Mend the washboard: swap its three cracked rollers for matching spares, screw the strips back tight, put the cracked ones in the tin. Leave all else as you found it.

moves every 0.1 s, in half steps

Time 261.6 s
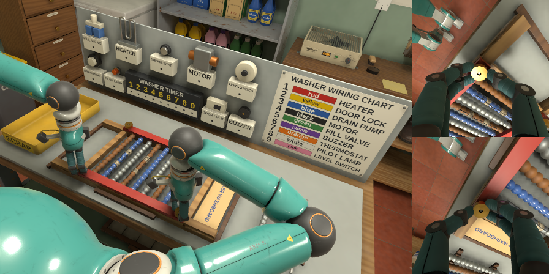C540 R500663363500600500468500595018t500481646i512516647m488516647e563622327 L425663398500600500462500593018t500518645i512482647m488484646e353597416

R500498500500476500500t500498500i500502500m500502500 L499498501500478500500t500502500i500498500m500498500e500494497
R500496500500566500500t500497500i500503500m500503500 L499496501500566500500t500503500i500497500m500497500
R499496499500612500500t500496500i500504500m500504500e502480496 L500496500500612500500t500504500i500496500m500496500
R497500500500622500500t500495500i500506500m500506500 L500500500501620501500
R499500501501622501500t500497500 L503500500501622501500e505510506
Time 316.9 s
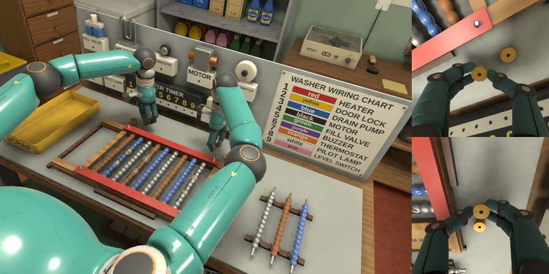C540 R526667436500600499541501591018t500482645i512517646m488517647e534617363 L462668464499600499440500580017t500518644i512484646m488483646e400610422

R499532499 L500532500
R499530499 L497530500
R500518500 L500518500
L500506500
R500504500500502500500t500510496i500493498m500492498
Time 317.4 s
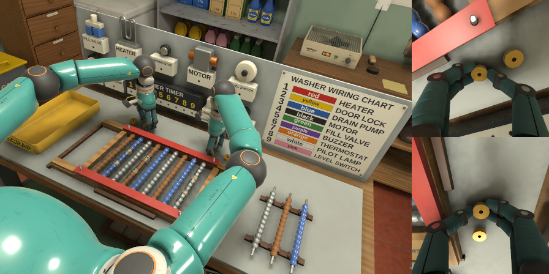C540 R525672436500600500541500591018t500481645i512516646m488516646e535619362 L462673464500600500441500581017t500518644i512484646m488483646e399613423

Rt500511495i500492497m500491497
R500504500500500500500t500513495i500491497m500490497
Rt500509497i500493498m500493498 Lt500492498i500507498m500507498
Rt500503499i500498499m500498499 L500500500t500497499i500503499m500502499
Rt500499500i500501500m500501500 Lt500501500i500499500m500499500
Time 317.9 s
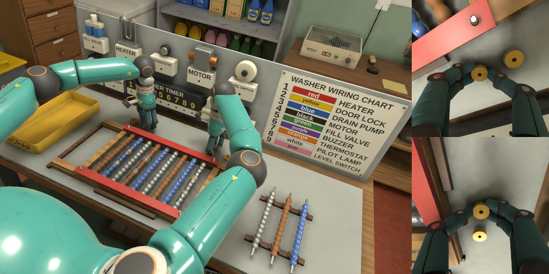C540 R525672436500600500542499591018t500482645i512516646m488516646e535619362 L462673464500600500441500581018t500519645i512484646m488483646e399613423

R500502500t500498500i500502500m500502500 Lt500502500i500498500m500498500
R500498500t500496500i500504500m500504500 L500496500t500503500i500496500m500497500
R500482500t500495500i500505500m500505500 L500478500t500504500i500496500m500496500
R500462500t500495500i500505500m500506500 L500458500500504500500i500494500m500496500
R497448500t500493500i500508500m500509500 L499446499500520500500t500506500i500492500m500493500
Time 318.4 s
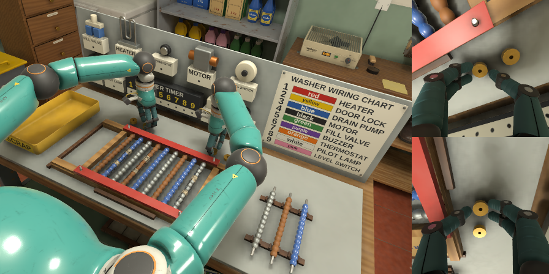C540 R525669436500600500542500591028t500476645i512522646m488521646e534617362 L462669464500600500442500581028t500523645i512479647m488478646e399611422

R490448498m500507500 L493446495500538500500i500493500m500494500
R475452499 L485450486500556500500t500504500
R456460496 L473462476501568501500
R435472493 L461476465501578501500
R418486492 L453490456500584500500
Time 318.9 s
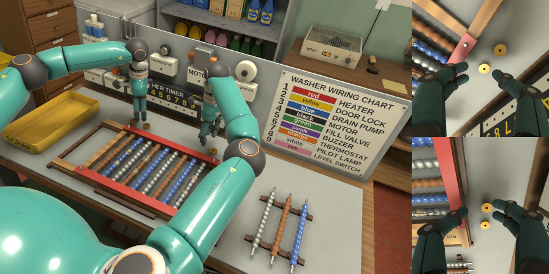C540 R516657435500600500542500591040t500471645i512528646m488528646e532612363 L456658459500600501491499600039t500529645i512472647m488473646e391605423

R400496493 L453506456499582501500
R393502491 L461516465499572501500
R410510492 L479512479500544500500
R439514495 L493504493
R470512497
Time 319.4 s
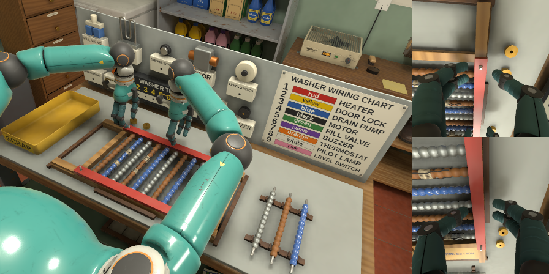C540 R493658433500600500542500591040t500471645i512528646m488528646e525612367 L448659451500600500540499591039t500529645i512472647m488472646e379606424

hold
L500500500499500501500
hold
hold
R499516501 L501518501
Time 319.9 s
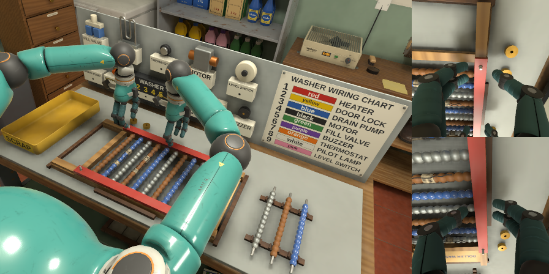C540 R492659433500600500542500591040t500471645i512528646m488528646e525613368 L449659451500600500540500591039t500529645i512472647m488472646e380606424

R497530500 L504534502
R497538500 L504540502
R500532500t500503500i500497500m500497500 L501532501t500497500i500504500m500504500
R500520500t500511500i500489500m500489500 L500522500t500489500i500512500m500511500e497502500
R500508500t500511500m500489500 Li500512500m500511500
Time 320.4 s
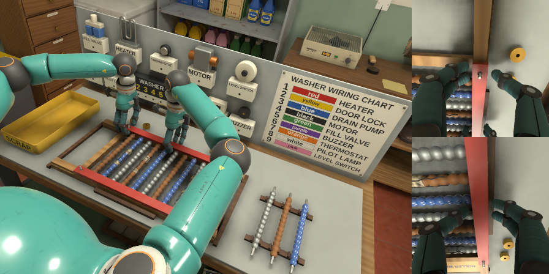C540 R491667433500600500542500591034t500474645i512525646m488525646e526617368 L449668451500600500540500592032t500525645i512476647m488476646e380610424

Rt500501500i500499500m500499500 L500500500t500498500i500502500m500502500
Rt500507498i500495499m500495499 Lt500493497i500506497m500506498
Rt500515494i500489496m500489496 Lt500484493i500512495m500512495
Rt500521491i500483494m500483494 Lt500480491i500515494m500515494
Rt500519492 Lt500482493
Rt500519492 Lt500482493i500515495m500515495
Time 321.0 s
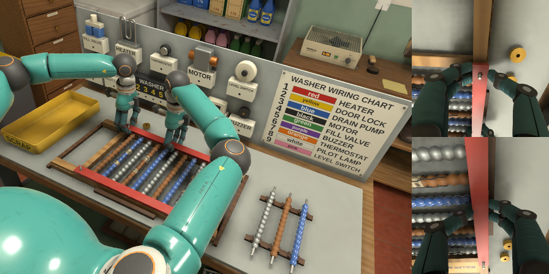C540 R491667433500600500542500591020t500481644i512519646m488519646e526617368 L449668451500600500540500592020t500519644i512481646m488481646e380609424

R500498500 L500498500
R500490500 L500490500
R500480500 L500480500
R500470500 L500470500
R500464500 L500466500
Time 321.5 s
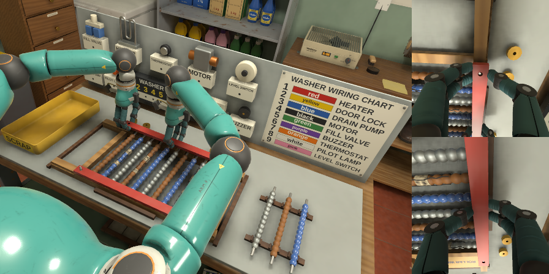C540 R491662433500600500542500591020t500481644i512519646m488519646e526615368 L449663451500600500540500592020t500519644i512482646m488481646e380608424

R500462500 L500462500
R500464500 L499464499t500486494i500511496m500511496
R500478500 L500476500t500495498i500504499m500504499
Lt500501500i500499500m500499500
L500500500t500502500i500498500m500498500
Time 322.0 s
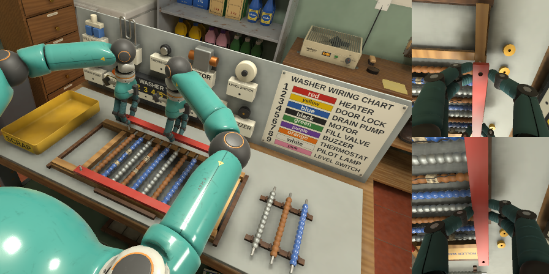C540 R491656433500600500542500591020t500481644i512519646m488519646e525611368 L449657451500600500540500592023t500520644i512481646m488481646e380604423

L500496500t500503500i500497500m500497500
L500478500t500504500i500496500m500496500
R503498495 L500462494t500506500i500494500m500494500
R518494478 L505472466i500494500m500494500
R535490458500502500500 L508490431t500504501
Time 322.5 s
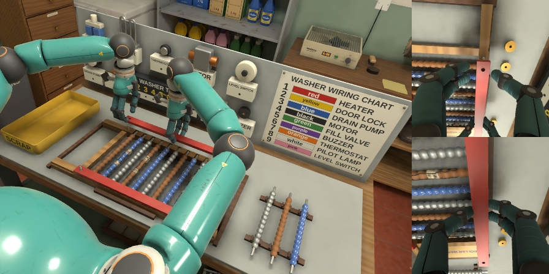C540 R494656430500600500542500591020t500481644i512519646m488519646e527611366 L450652447500600500540500592037t500527645i512474646m488474646e380602423

R550490439500510500500 L515500396
R558494430500520500500 L517502375
R559498431500544500500 L518504364
R553500437500566500500 L519506362e517482495
R550500439500576500500 L518510364e530482495
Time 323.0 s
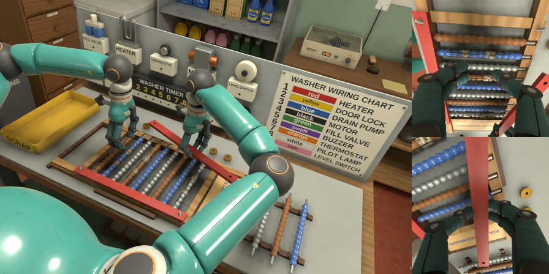C540 R508655412500600501573499569020t500481644i512519646m488519646e545611352 L455652413500600501540499592040t500529646i512472646m488472646e380599422

R550500439500578500500e550490436 L518514364e540484494
R550500436499578501500e548488433 L517518375
R552498438499578501500 L515520390
R550504439497578500500 L510528418
R549508441499578499500 L506530447
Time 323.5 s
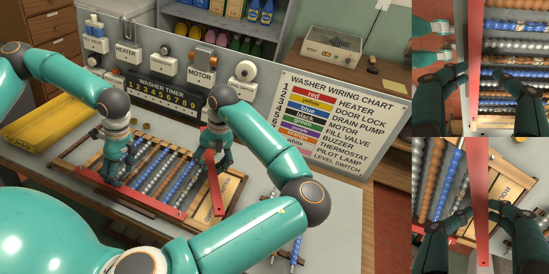C540 R520655397500600500599500511020t500481644i512519646m488519646e558609334 L458657386500600501540500592040t500529646i512472646m488472646e392596420

R544520445500574500500 L503522473
R537530454500568500500
R524536473500550500500
R510536491499530499500
R501534499499514499500
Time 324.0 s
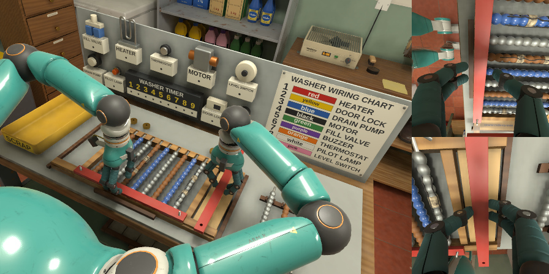C540 R528664387500600500591500458020t500481644i512519646m488519646e563611322 L459660382500600500540500592040t500529646i512472646m488472646e394597420

R499528501500504500500
R500518500
hold
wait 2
R500498500t500510497i500492498m500492498
Rt500501500i500499500m500499500
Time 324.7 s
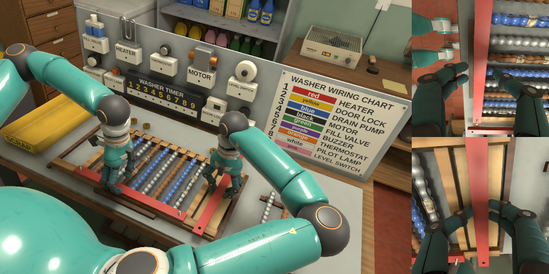C540 R528667387500600500591500458021t500481644i512519646m488519646e564612322 L459660383500600500540500592040t500529646i512472646m488472646e394597420

R500498500t500499500i500501500m500501500
R500494500t500498500i500503500m500503500
R500478500t500497500i500504500m500504500
R499462499500504500500t500493500i500506500m500506500e499478499
R489458491500524500500
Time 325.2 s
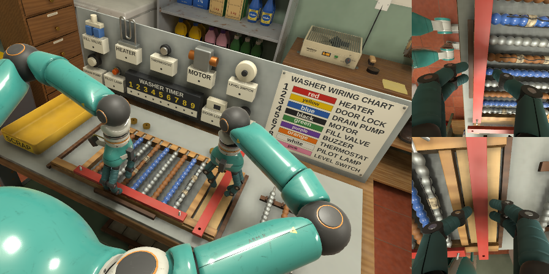C540 R528662387500600500590500457030t500476645i512524646m488524646e563610322 L459660383500600500540500592040t500529646i512472646m488472646e394597420

R474462480500548500500t500495500i500504500m500504500
R457474466500572500500
R443486454500590500500
R437494447501598499500
R434498444500602500500e498480494
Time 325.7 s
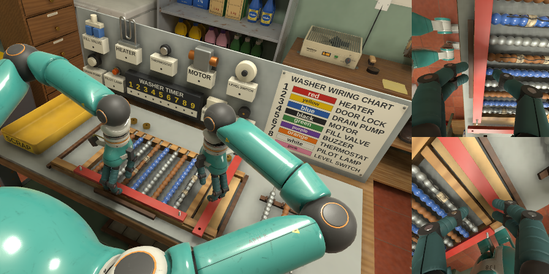C540 R516656378500600500544500410039t500471645i512527646m488527646e563606320 L459660383500600500540500592040t500529646i512472646m488472646e394597420

R434500447500600500500e496474498
R436502450500596500500
R445510456500586500500
R457514466500572503500
R476510482500544503500
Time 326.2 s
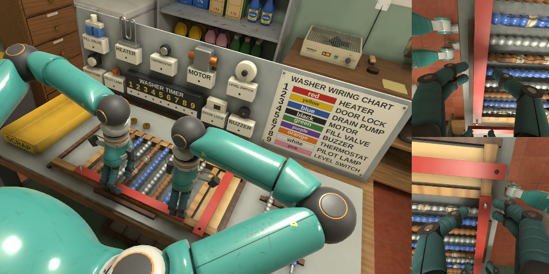C540 R501658365501600500465500406039t500471645i512527646m488527646e561601322 L459660383500600500540500592040t500529646i512472646m488472646e394598420

R491504492500518500500
R499502499500504500500
hold
L500502500
R501514499 L500514500
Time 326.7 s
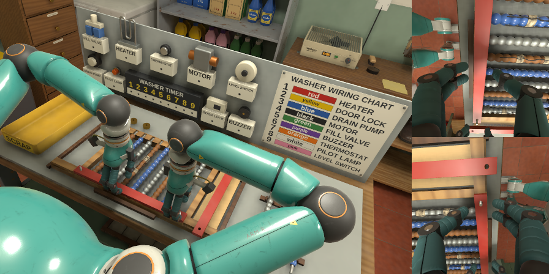C540 R500659364500600500458500409039t500471645i512527646m488527646e561601322 L459660383500600500540500592040t500529646i512472646m488472646e394598420

R503530497 L503528500
R503536500 L503536500
R501534501t500503500i500497500m500497500 L500534500t500497500i500503501m500502501
R500522500t500511500i500489500m500489500 L500522500t500488500i500511501m500511501
R499510499t500511500i500489500m500489500 L500508500i500511500m500511500
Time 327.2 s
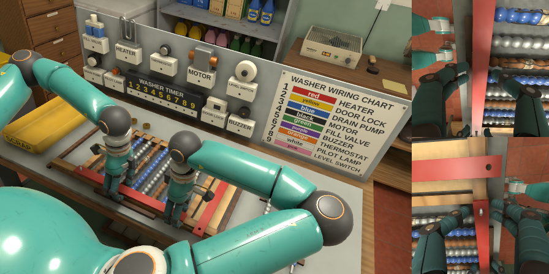C540 R500666364500600500458500409032t500475645i512524646m488524646e562605323 L459667383500600500540500592033t500525646i512475647m488475647e395602421

Rt500504499i500497499m500497499 Lt500497499i500503499m500503499
Rt500510496i500492497m500492497 Lt500492497i500507498m500507498
Rt500518492i500487495m500487495 Lt500484493i500513495m500512495
Rt500519492i500485495m500485495 Lt500479491i500517494m500516494
Ri500485495m500485495 L500500500
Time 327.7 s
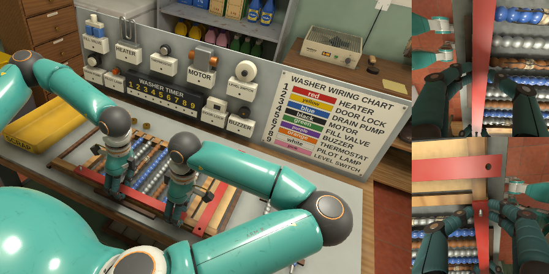C540 R500667364500600500458500409020t500481644i512519646m488519646e562605323 L459668382500600500540500592020t500518644i512481646m488481646e395602421

Lm500515495
hold
R500492500 L500492500
R500482500 L500480500
R500472500 L500470500
R500466500 L500466500
R501462499 L500462500
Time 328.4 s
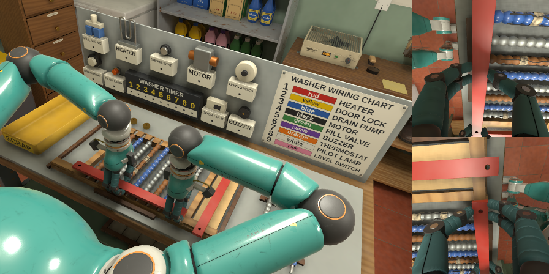C540 R500661364500600500458500409020t500481644i512519646m488519646e562603322 L459662383500600500540500592020t500518644i512481646m488481646e395599421

R500464500t500515494i500488496m500488496 L500464500
R500476500t500506498i500495499m500495499e497486497 L500476500
R500490500t500499500i500501500m500501500e497488497
Rt500498500i500502500m500502500
R500498500t500497500i500503500m500503500
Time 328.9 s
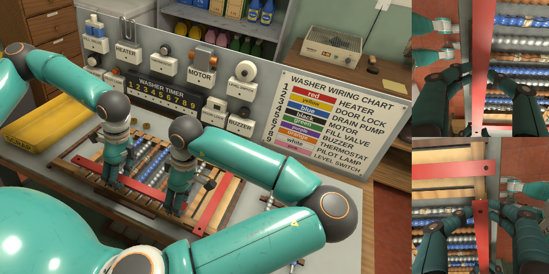C540 R500656364500600500458500409024t500479645i512520646m488520646e561600321 L459657383500600500540500592020t500518644i512481646m488481646e394597420

R500480500t500496500i500504500m500504500
R504462499500498500500t500499500i500501500m500501500 L499500501500502500500
R531470496500484500500 L486494520500518500500
R565488495500466500500t500500501 L469490546500540500500
R599500495497448500500 L454492568500558500500e424514511
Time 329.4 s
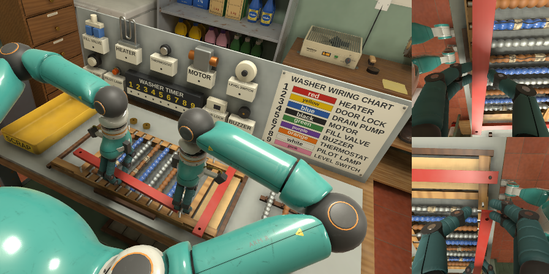C540 R507650363500600501469500405028t500477645i512522646m488523646e563599315 L456656387500600500553500585020t500518644i512481646m488481646e389598421

R624502492497434500500i500500501 L446496583500568500500e413514508
R632504489500428500500m500501500 L441498590500574500500
R637504488500426500500 L439498591503576500500
R638508490499424499500 L439500591503576500500
R637508491499424499500 L439500591501578501500
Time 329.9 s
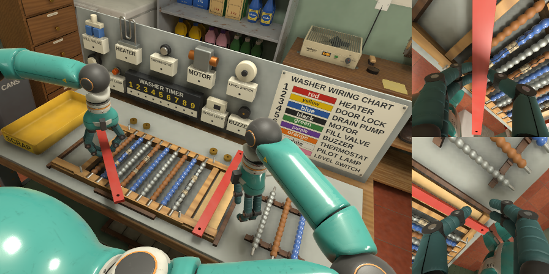C540 R538651361499600500525500403029t500476645i512523647m488523646e566602291 L442656408500600500591500541020t500518644i512481646m488481646e366603422

R634512491501426499500 L439502591501578501500
R632516492501426499500 L441504590501576501500
R622522493499430499500 L449516578500568500500
R607528494499438499500 L458530561500560500500e465514491
R577534496500450500500 L475538538503544500500
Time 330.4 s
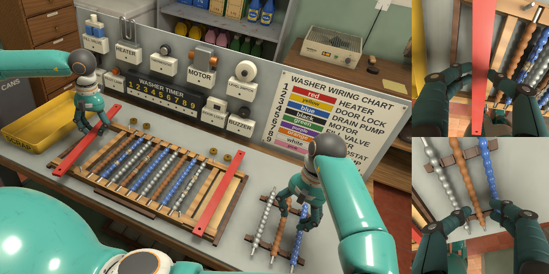C540 R575656358500600499582500442030t500476645i512523647m488523646e565603285 L425659432500600499596500471020t500518644i512481646m488481646e352608419

R551536497501462499500 L491538516503526500500
R524526500501478499500 L498534504500512500500
R507510499 L500530500500504500500
L500520500
hold
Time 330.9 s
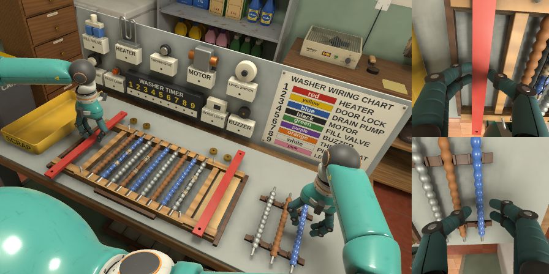C540 R582661358500600500591500458030t500476645i512523647m488523646e566604285 L424668434500600500592500460020t500518644i512481646m488481646e351612419

hold
hold
L501498499t500489496i500509497m500509497
Lt500499500i500501500m500501500
L500498500t500501500i500499500m500499500
L500494500t500502500i500497500m500497500
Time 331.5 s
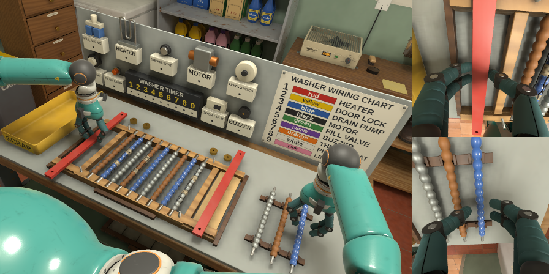C540 R582661358500600500591500458030t500476645i512523647m488523646e566604285 L424667434500600500592500460024t500521645i512480647m488479646e351612419

L500480500t500503500i500496500m500496500
L501464499t500498499i500503499m500502499
L507456496t500489497i500510498m500510498
L518460490t500481493i500516495m500516495
L538470477t500499502i500503501m500503501
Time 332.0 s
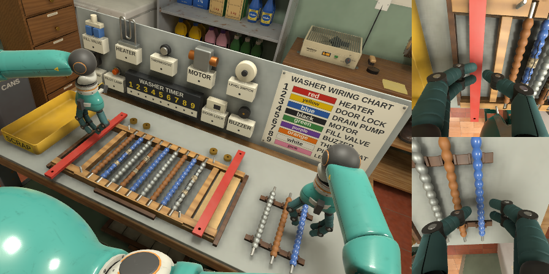C540 R582661358500600500591500458030t500476645i512523647m488523646e566604285 L427658433500600500592500460003t500509641i512489644m488488644e353609419

L557480465t500501502i500501501m500500501
L575490455t500495499i500505499m500504499e568488517
L582498451t500504501i500497501m500498501
L576508453t500506502
R500502500 L565518461m500495502
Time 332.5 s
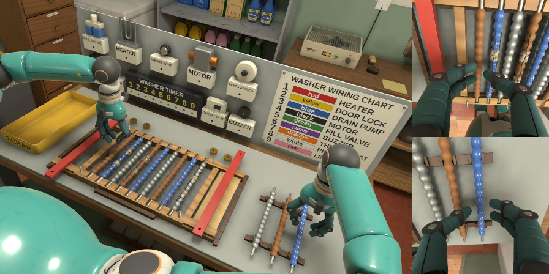C540 R582661358500600500591500458030t500476645i512523647m488523646e566604285 L446657421500600500592500460012t500515645i512486646m488486646e371607423

L544526474
L526530485
L510520494
hold
L500500500
hold
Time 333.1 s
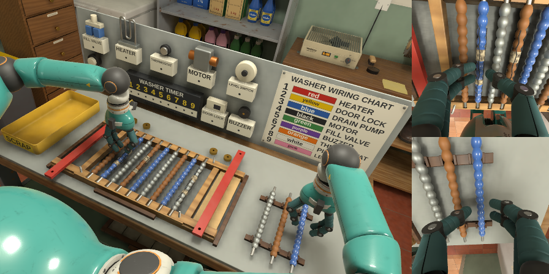C540 R582661358500600500591500458030t500476645i512523647m488523646e566604285 L451662418500600500592500460016t500517645i512484646m488484646e377610424

R501502501 L500502500
R501512504 L500518500
R501524507 L499534499
R501528507 L499540499
R501528504 L499536501t500496500i500504500m500503500
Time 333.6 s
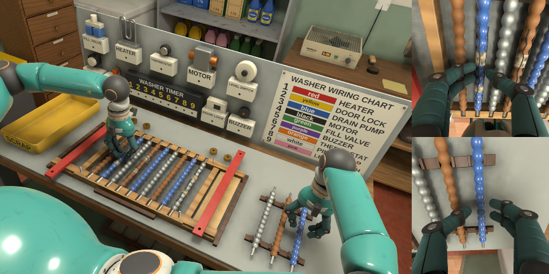C540 R582665359500600500591500458030t500476645i512523647m488523646e566605287 L451668418500600500592500460016t500517645i512484646m488484646e377613425

R500526500 L500522500t500495500m500504500
R500524500t500504500i500495499m500497500 L499510499t500499500i500499500m500499500
R500518500t500512500i500488499m500489500 Lt500495497i500504498m500503498
Rt500511500i500492500 Lt500489495i500509497m500508497
R500502500t500505500i500495500m500494500 Lt500486493i500512496m500511496
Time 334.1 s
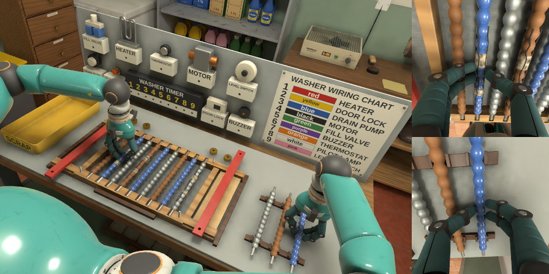C540 R582670359500600500591500458014t500485646i512516647m488516647e566606287 L451670418500600500592500460011t500514645i512486646m488486646e377614425

Ri500499499m500501500
Rt500507497i500494498m500496498
Rt500513494i500490496m500491497
Rt500517492i500487495m500488495
Ri500487495
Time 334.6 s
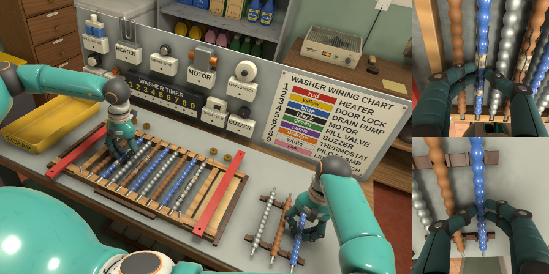C540 R582671359500600500591500458012t500486645i512515646m488515646e566606287 L451670418500600500592500460010t500514644i512486646m488486645e377614425

R501496501m500489496 L500504500
R501480501 L500490500
R500462500 L500474500
R497450500 L500458500
R490446504 L494454500
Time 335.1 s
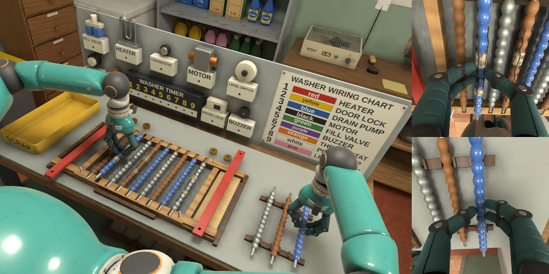C540 R582663359500600500591500458012t500486645i512515646m488515646e566605286 L451664418500600500592500460011t500514644i512486646m488486646e377612424

R462446518e498488513 L478448511
R429450534e500490527 L456448526e458470492
R400468547e502494541 L425462542
R384488553e504504553 L402480555
R378498555e502504565 L389492564
